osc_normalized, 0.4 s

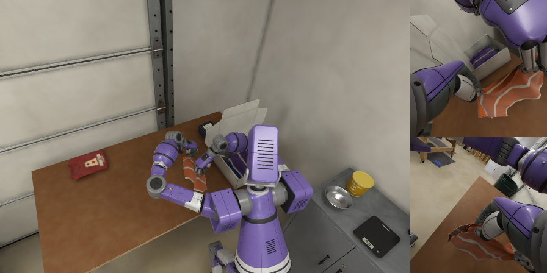R 359 176 258, 0 0 -100, -20 98 0, 0, tips 16 43 122, 22 58 125, 4 57 124, -13 53 122. L 497 205 257, 0 0 -100, -19 98 0, 0, tips 16 -49 121, 19 -58 125, 4 -51 123, -13 -51 121. Base. Camera -421 512 1390, 66 -28 -70, -32 -95 8

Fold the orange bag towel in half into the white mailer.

[0.000, 0.000, 0.000, 0.000, 0.000, 0.000, 1.00, 0.000, 0.000, 0.000, 0.000, 0.000, 0.000, 0.000, 0.000, 0.000, 0.000, 0.000, 0.000, 0.000, 0.000, 0.000, 0.000, 0.000, 0.000, 1.00, 0.000, 0.000, 0.000, 0.000, 0.000, 0.000, 0.000, 0.000, 0.000, 0.000, 0.000, 0.000, -0.020, -0.101, 0.001]
